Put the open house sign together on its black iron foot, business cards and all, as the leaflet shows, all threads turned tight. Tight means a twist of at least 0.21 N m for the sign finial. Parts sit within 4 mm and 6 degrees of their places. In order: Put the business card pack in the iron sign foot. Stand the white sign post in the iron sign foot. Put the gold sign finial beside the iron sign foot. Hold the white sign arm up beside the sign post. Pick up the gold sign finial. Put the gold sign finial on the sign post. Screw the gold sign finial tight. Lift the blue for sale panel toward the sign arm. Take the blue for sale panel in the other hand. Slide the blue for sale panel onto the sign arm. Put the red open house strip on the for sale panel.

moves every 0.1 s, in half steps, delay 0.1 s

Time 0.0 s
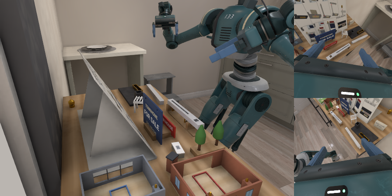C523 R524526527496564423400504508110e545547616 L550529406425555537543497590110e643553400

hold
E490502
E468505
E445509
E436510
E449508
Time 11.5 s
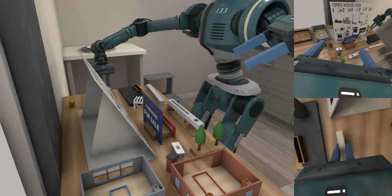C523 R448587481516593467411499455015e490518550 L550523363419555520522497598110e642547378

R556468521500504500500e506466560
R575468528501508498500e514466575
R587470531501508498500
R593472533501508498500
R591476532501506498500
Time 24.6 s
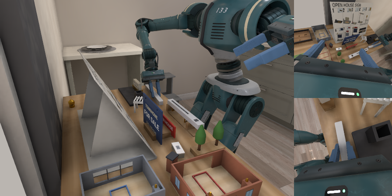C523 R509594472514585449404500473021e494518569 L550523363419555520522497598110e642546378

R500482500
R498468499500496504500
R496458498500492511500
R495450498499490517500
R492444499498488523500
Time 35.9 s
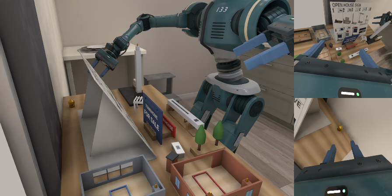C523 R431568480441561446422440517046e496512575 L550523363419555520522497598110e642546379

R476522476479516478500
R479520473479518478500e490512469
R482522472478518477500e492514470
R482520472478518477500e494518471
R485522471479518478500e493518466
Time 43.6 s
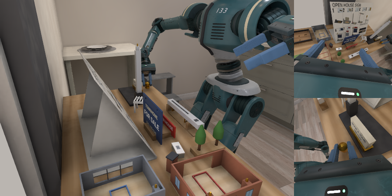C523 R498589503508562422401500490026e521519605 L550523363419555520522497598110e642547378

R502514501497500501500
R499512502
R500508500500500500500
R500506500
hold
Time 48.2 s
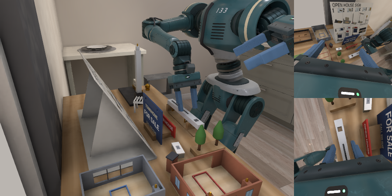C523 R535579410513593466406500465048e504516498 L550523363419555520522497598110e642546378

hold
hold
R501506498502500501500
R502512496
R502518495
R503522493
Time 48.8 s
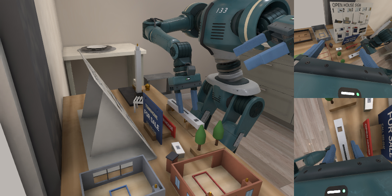C523 R535581409513594467406500465048e504517497 L550523363419555520522497598110e642547378

R503522493
R503520493
R502516495
R502510496
hold
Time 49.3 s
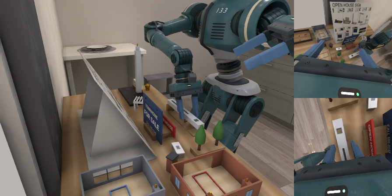C523 R536587407513594467406500465048e506520495 L550523363419555520522497598110e642546378

R500500500
R500500500500500500460
R500500500500500500460
R500500500500500500460
R500500500500500500460
hold
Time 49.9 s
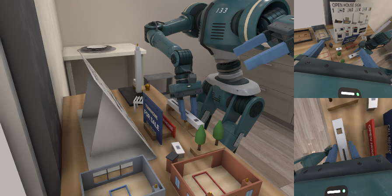C523 R536587407512594467406500465031e507521495 L550523363419555520522497598110e642546378

hold
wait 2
R500492500
R500480500
R499464502
R500450504
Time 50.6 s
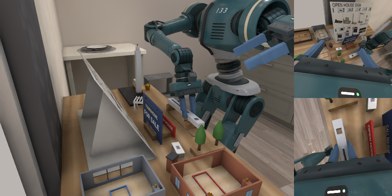C523 R536585407513594467406500465025e506520495 L550523363419555520522497598110e642547378

R498436514
R497424527
R491422544
R487424558
R478428567
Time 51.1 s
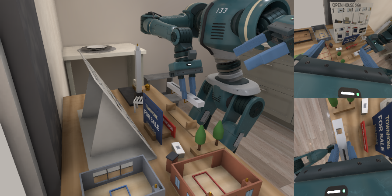C523 R535567413512594467406500465025e501509501 L551523363419555520522497598110e642547378

R470430572
R462432575
R455436574
R452440573
R448442571
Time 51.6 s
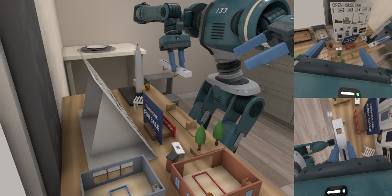C523 R526547433512593467406500465025e493499522 L550523363419555520522497598110e642547378

R444444571
R442446570
R437448570
R435450567
R429454564
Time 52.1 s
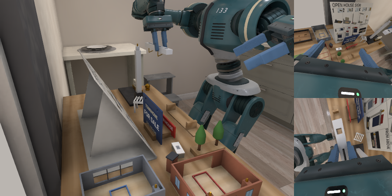C523 R511532453512593467406500465025e490495544 L550523363419555520522497598110e642547378

R424460562
R422470555
R425478549500498500500
R437492537e505500527
R454504525500500500500
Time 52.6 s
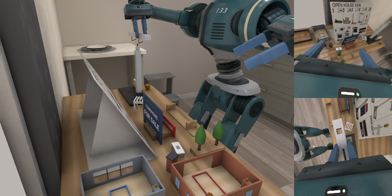C523 R491521470513593467407500464025e492495558 L550523363419555520522497598110e642547378

R473514512
R487518505
R497516503
R500510500
R500504500
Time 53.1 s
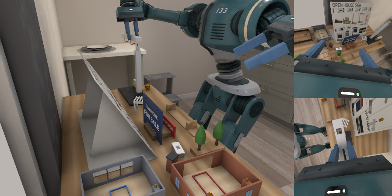C523 R484525473513593467407500464025e492497561 L550523363419555520522497598110e642547378

hold
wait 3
R501502498
hold
R502506501
R504508502
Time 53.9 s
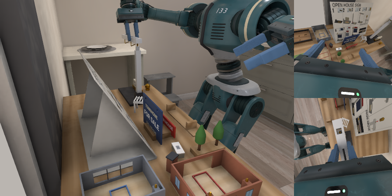C523 R484526473513593467407500464025e492497561 L550523363419555520522497598110e642547378

R502510501
R502512501
R502514501
R502514501
R500516500
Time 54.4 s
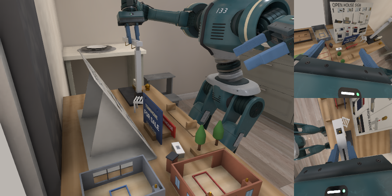C523 R484529473513593467407500464025e492499562 L550523363419555520522497598110e642547378

R500518500
R500518500
R500516500
R500512500
R500506500
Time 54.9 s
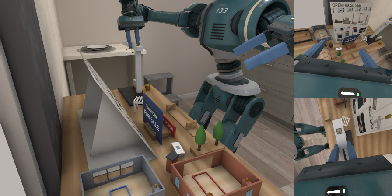C523 R484534473513593467407500464025e492501563 L550523363419555520522497598110e642547378

hold
R500504500
hold
hold
R500504500502500501523
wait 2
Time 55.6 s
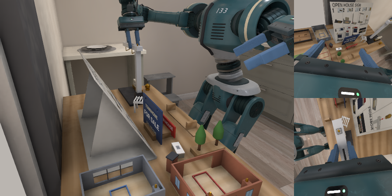C523 R484534473513593466407500464031e492501563 L551523363419555520522497598110e642547378

hold
hold
hold
R499496502
R498490504
R500478509
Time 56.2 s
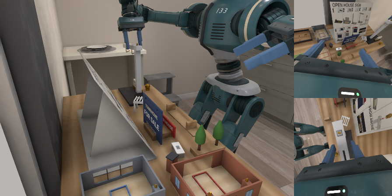C523 R484534473512594467407500464048e492501563 L550523363419555520522497598110e642547378

R506470516502496501500
R517466525503490503500
R530466531504484506500
R543474537505478509503
R553490544506472511500
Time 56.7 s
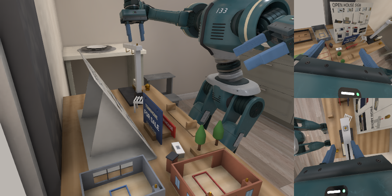C523 R488526479512594469409498458048e493498566 L550523363419555520522497598110e642547378

R556506545506468511500e513494534
R552522545506468511500
R544536544508468512500
R537546543508466510500
R530556540509466509500
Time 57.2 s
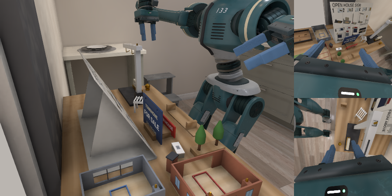C523 R502529491508597478426491433051e496498575 L551523363419555520522497598110e642547378

R522564539509468509500
R515572535507468508500
R507578532507466508500
R497582527509466509500
R486584522510468507500e502526510
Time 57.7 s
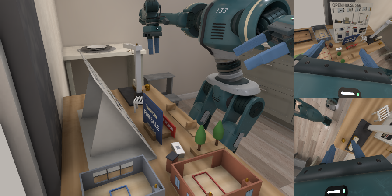C523 R508548501505599488452492412051e499506582 L551523363419555520522497598110e642547378

R480586515508468506500
R472584509508468506500
R469578506507474503500
R471570502507480503500
R478556499505484504500
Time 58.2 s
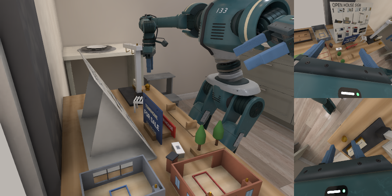C523 R501572505502600498481498402051e499514581 L550523363419555520522497598110e642547378

R489540500
R496526500500498500500
R498516499
hold
R500502500
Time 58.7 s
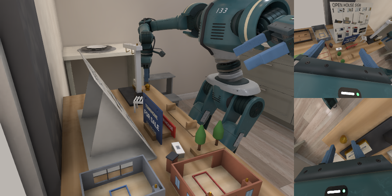C523 R498582505500600500488500401051e499519580 L550523363419555520522497598110e642547378

hold
hold
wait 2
R501508498
R503516497
R503528497
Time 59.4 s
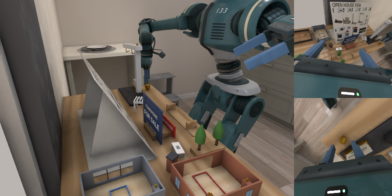C523 R498584505500600500488500401051e498519579 L550523363419555520522497598110e642547378

R503538499
R503540499
R501536498
R500526500
R500514500
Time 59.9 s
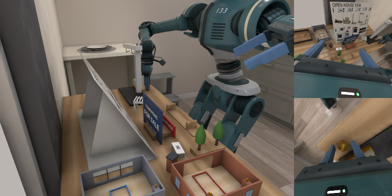C523 R499593504500600500488500401051e499524578 L550523363419555520522497598110e642547378

hold
hold
R500500500500498500460
R500500500500498500460
R500500500500500500460
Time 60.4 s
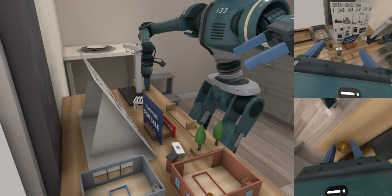C523 R499594504500600500489500401044e499525578 L550523363419555520522497598110e642547378

R500500500500500500461
hold
hold
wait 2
R502492501
R504482500
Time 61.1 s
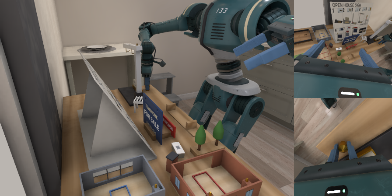C523 R499594504500600500489500401026e499525578 L550523363419555520522497598110e642547378

R512470499500494500500
R519460497500486500500e495474498
R528444491500480500500e491468496
R533432484500474500500
R532424477500470500500
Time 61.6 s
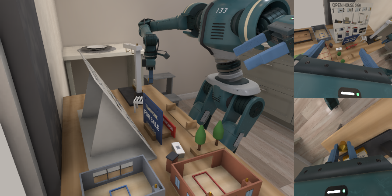C523 R504583503500600500501500400026e498519578 L550523363419555520522497598110e642546378

R527418470500468500500
R516414465500468500500
R506412459498468499500
R496412454499470497500
R488410453501472498500
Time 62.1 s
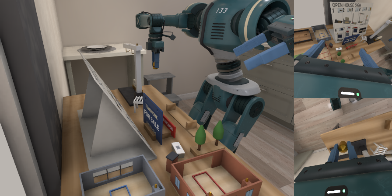C523 R509559493500600499531499405026e493510569 L550523363419555520522497598110e642546378

R483412451500474500500
R477416448499474502500
R471418447499472502500e496454450
R465422447498472499500e503444451
R459426446498472499500e507442451
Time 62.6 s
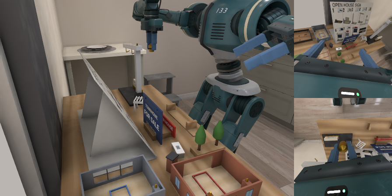C523 R503535479500600499555499417026e490498554 L550523363419555520522497598110e642547378

R453432448500472500500e511444452
R448442450499474502500e513450453
R450454455497476501500e511466457
R457472465497480501500
R467490476499486502500
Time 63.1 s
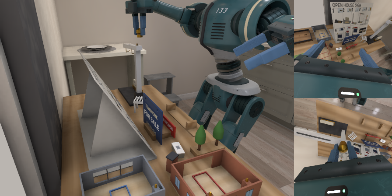C523 R490519466502600498574498433026e493484540 L550523363419555520522497598110e642546378

R480504486499492502500
R492514494
R498514499
R500510500
hold
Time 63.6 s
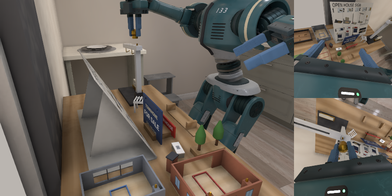C523 R486520463501600498578498437026e493485536 L550523363419555520522497598110e642547378

R500502500
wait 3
R502502501
R505504504
R506506505
R506510505
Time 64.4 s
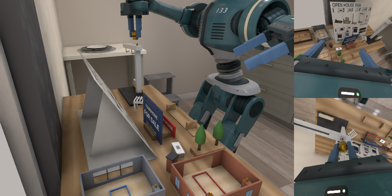C523 R487521464501600498577498437026e493485537 L550523363419555520522497598110e642546378

R505514504
R505516504
R503514503
R502514501
R500514500
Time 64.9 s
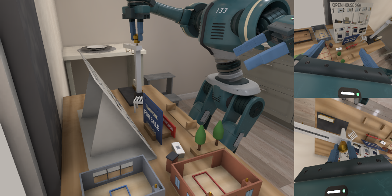C523 R488525465501600498577498437026e492487539 L550523363419555520522497598110e642546378

R500512500
R500508500
R500506500
hold
hold
